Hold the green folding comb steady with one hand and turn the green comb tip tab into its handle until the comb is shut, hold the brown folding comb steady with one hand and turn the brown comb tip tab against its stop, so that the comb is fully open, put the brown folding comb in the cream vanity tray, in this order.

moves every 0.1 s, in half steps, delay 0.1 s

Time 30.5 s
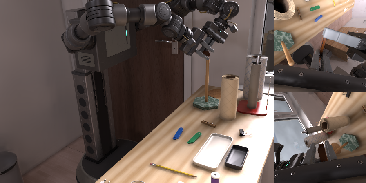C522 R577579532576564514440577477028e467527499 L571580546441577475425436481007e557533615

R493510495514508504500
R486516499521518505500
R481524499529526507500
R474532498540532510500
R468536504545538512493
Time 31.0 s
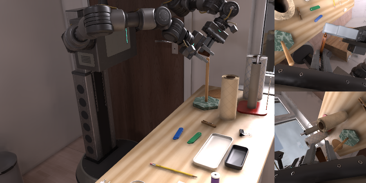C522 R576583530575564518436577494028e465532496 L571580547441577475425436481007e557533615

R465538510551542513500
R462536518553546514500
R463536527555548513500e485528485
R465532533555548513500
R467528539555546513500
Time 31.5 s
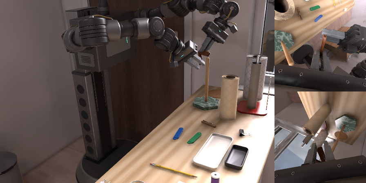C522 R566593534575564518439556555021e460541490 L571580546441577475425436481007e557533615

R468522542556546515500
R473518547556546515500
R480510552555546513500
R487502555555548513500
R494492556556548515500
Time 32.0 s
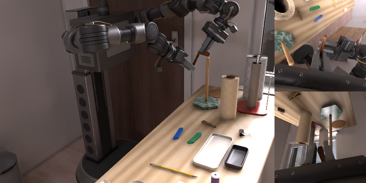C522 R560597543575564519462518591021e461545490 L571580546441577475425436481007e557533615

R500484555556548515500e535480522
R505480550556546515500
R508476544555546513500
R510474540555548513500
R513472536555548513500
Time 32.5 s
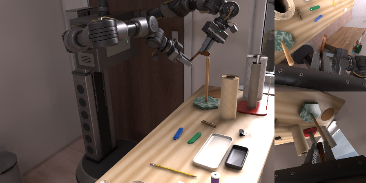C522 R560594556575564519503468595021e470542495 L571580546441577475425436481007e557533615

R514472533556548515500
R515472531556548515500
R515470528553546514500
R516472521550542512500e519480522
R516474516544536510500e514482517
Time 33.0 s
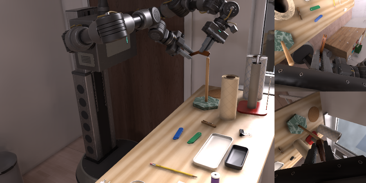C522 R563587564575564518543432560021e477538501 L571580546441577475425436481007e557533615

R515478510535530510500e511490512
R511482508529524507500e510494510
R509488504521518505500e507496508
R506490503513512502479e505498504
R503494501505506502500
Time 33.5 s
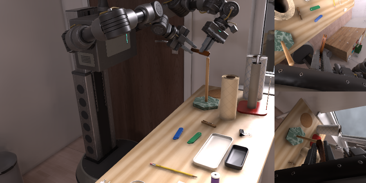C522 R567582567575564519559423525022e479535504 L571580546441577475425436481007e557533615

R501496502503502501500
hold
R502498499
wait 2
L499500498497500499527
hold
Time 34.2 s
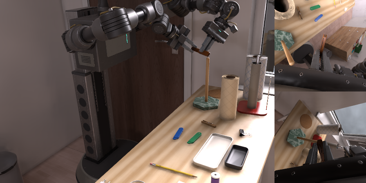C522 R567581567574564519561423521017e480535504 L571580547441577476425436481007e557533615

hold
hold
hold
L500500500
R492510498
R477528492
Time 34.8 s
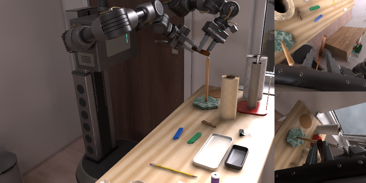C522 R567581567575564519560423521017e480535504 L571580546441577475425436482034e557533615

R468542470501504502500
R469542439502510508500
R481542410503516514500
R497544390506522519500
R511550378505526522500e471518477
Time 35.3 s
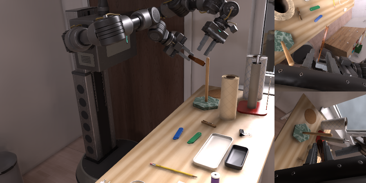C522 R561590556572567515565426517017e473541497 L571580546441577475425436482034e557533615

R518552374505528522500e481512486
R518554374505530522500
R518556374503532521500
R518558378502530520500
R521558379502530520500
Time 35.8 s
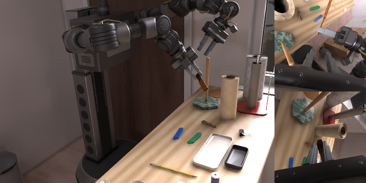C522 R565603525560580503580440495017e469546494 L571580546441577475425436482034e557533615

R522564381501532518500
R522566383500532516500
R520572386500532516500
R520574391497530515500
R520578403496526514500
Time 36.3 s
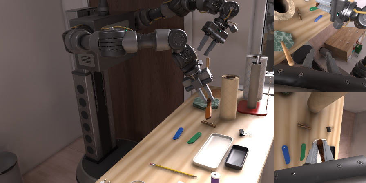C522 R570622492544589489584455470017e480554500 L571580546441577475425436482034e557533615

R517578418496522509500
R513572440497518506500
R508564464497512504500
R506544485
R503522496
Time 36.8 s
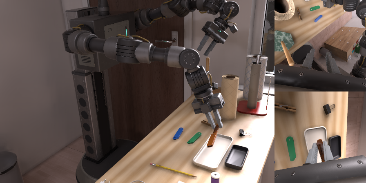C522 R573638476536592482581460458017e491564509 L571580546441577475425436482034e557533615

hold
hold
hold
hold
R503498501
hold
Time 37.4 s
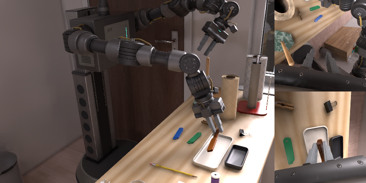C522 R573641476536592481581460458017e492566510 L571580546441577475425436482034e557533615

hold
hold
R500516500
R500534500502500499500
R500540500504500498500
R500534500504500498500
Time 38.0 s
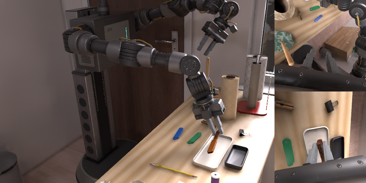C522 R574644476536592482581460457017e493568511 L571580547441577475425436482034e557533615

R500526500
R498520501
R498512501
R501506502
hold
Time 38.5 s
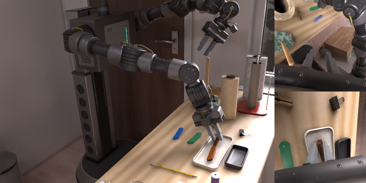C522 R573651476537592483581460457017e493572512 L571580546441577475425436482034e557533615

R500500500
hold
hold
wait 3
R497500499
hold
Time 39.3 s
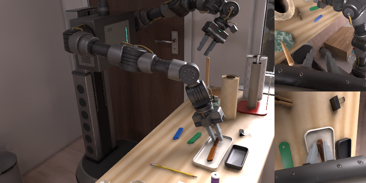C522 R573651476537592483581460457017e494572513 L571580546441577475425436482034e557533615

hold
hold
R500500500500500500515
R500500500500500500507
hold
hold
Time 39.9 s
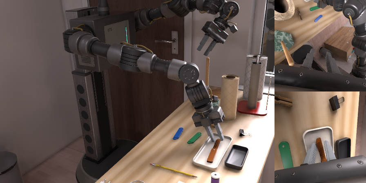C522 R573650476537591483581460457031e493572512 L571580547441577475425436482034e557533615

hold
hold
R502490499
R500472500
R497444504
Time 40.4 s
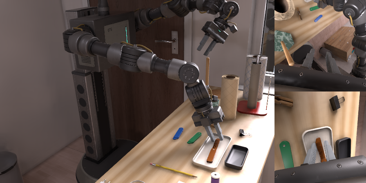C522 R573650476537592483581460457024e493572512 L571580546441577475425436482034e557533615

R485420510e468440458
R473406517500500500536e452426449
R457406526e442428448
R455414529e444444456
R460428527e455458468
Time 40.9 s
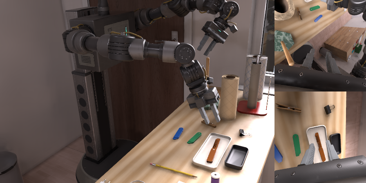C522 R566627480537591483580459457048e481555500 L571580546441577475425436482034e557533615

R473452517e472472481
R489478508e487484493
hold
hold
hold
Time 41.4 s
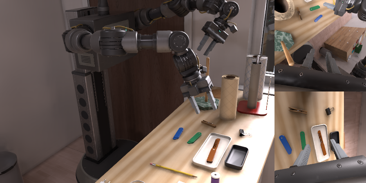C522 R563621483537591483581460457060e477551498 L571580546441577475425436482034e557533615

hold
hold
hold
R500500500
hold
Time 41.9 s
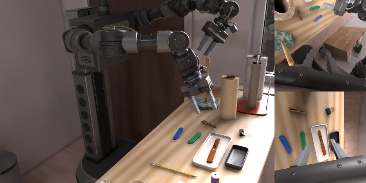C522 R563621483537592483581460457060e477551498 L571580546441577475425436482034e557533615

hold
hold
hold
hold
hold
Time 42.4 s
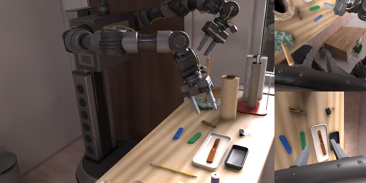C522 R563621483537592483581460457060e477551498 L571580546441577475425436482034e557533615

done
